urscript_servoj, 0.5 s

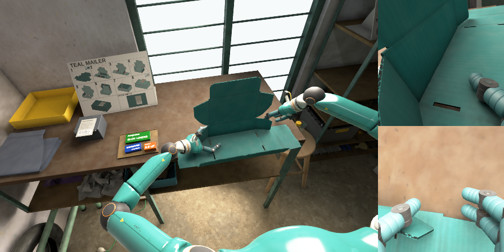R joints 108 73 -64 90 -90 64 -53, 676 -202 865, 43 31 -85, 17 -95 -26, 49, tips 0 -34 145, 12 33 146, -12 32 147. L joints 74 70 -43 100 -55 27 -158, 620 96 844, 41 -87 -29, -91 -34 -25, 67, tips 0 43 145, 12 -42 147, -12 -42 147. Torso joints 310. Base. Camera 31 228 1562, 69 -3 -72, -11 -99 -7
servoj([1.8921, 1.2791, -1.1171, 1.5736, -1.5701, 1.1129, -0.9259]) # right
rq_move(156) # right
set_thumb([0.000, -0.034, 0.145]) # right
set_index([0.012, 0.033, 0.146]) # right
set_middle([-0.012, 0.032, 0.147]) # right
servoj([1.2953, 1.2253, -0.7504, 1.7492, -0.9556, 0.4734, -2.7561]) # left
rq_move(119) # left
set_thumb([0.000, 0.043, 0.145]) # left
set_index([0.012, -0.042, 0.147]) # left
set_middle([-0.012, -0.042, 0.147]) # left
set_torso([0.310])
set_base([0.000, 0.000, 0.0000])

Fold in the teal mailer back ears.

servoj([1.9262, 1.3234, -1.1398, 1.8879, -1.7538, 1.1949, -0.5931]) # right
rq_move(154) # right
set_thumb([0.000, -0.034, 0.146]) # right
set_index([0.012, 0.033, 0.147]) # right
servoj([1.2922, 1.2200, -0.7752, 1.7493, -0.9887, 0.4505, -2.7604]) # left
rq_move(105) # left
set_thumb([0.000, 0.051, 0.146]) # left
set_index([0.012, -0.039, 0.146]) # left
set_middle([-0.012, -0.041, 0.147]) # left
set_base([0.000, 0.000, 0.0002])
